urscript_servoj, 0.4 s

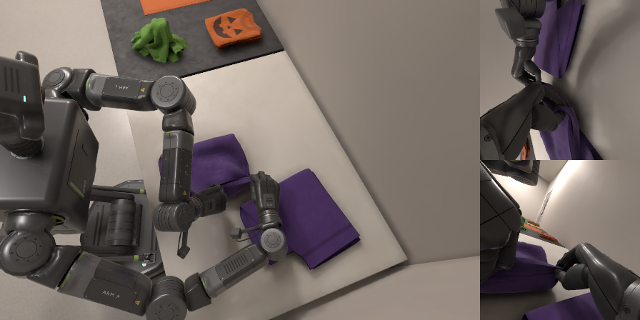R joints 72 24 -54 60 130 -69 -64, 585 -22 852, -18 65 -74, 17 76 62, 0, tips 18 50 120, 20 60 127, 4 53 124, -13 50 122, -28 52 110. L joints 110 -12 -100 84 73 -110 82, 447 -68 849, -15 53 -83, -99 -6 14, 0, tips 15 -46 122, 26 -58 126, 4 -60 126, -13 -54 122, -27 -53 109. Torso joints 171. Base. Camera 509 -327 1682, 4 42 -91, 100 -7 2
servoj([1.2644, 0.4250, -0.9351, 1.0553, 2.2690, -1.2034, -1.1085]) # right
rq_move(255) # right
set_thumb([0.018, 0.050, 0.120]) # right
set_index([0.020, 0.060, 0.127]) # right
set_middle([0.004, 0.053, 0.124]) # right
set_ring([-0.013, 0.050, 0.122]) # right
set_little([-0.028, 0.052, 0.110]) # right
servoj([1.9177, -0.2098, -1.7436, 1.4702, 1.2681, -1.9218, 1.4354]) # left
rq_move(255) # left
set_thumb([0.015, -0.046, 0.122]) # left
set_index([0.026, -0.058, 0.126]) # left
set_middle([0.004, -0.060, 0.126]) # left
set_ring([-0.013, -0.054, 0.122]) # left
set_little([-0.027, -0.053, 0.109]) # left
set_torso([0.171])
set_base([0.000, 0.000, 0.0000])

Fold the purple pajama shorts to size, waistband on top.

servoj([1.2602, 0.4127, -0.9381, 1.0681, 2.2584, -1.1794, -1.0954]) # right
set_thumb([0.021, 0.074, 0.106]) # right
set_index([0.020, 0.035, 0.115]) # right
set_middle([0.005, 0.045, 0.120]) # right
servoj([1.9125, -0.1868, -1.7416, 1.5116, 1.2716, -1.9241, 1.4566]) # left
set_thumb([0.020, -0.074, 0.105]) # left
set_index([0.019, -0.037, 0.116]) # left
set_middle([0.005, -0.047, 0.120]) # left
set_ring([-0.013, -0.052, 0.122]) # left
set_base([0.000, 0.000, -0.0006])
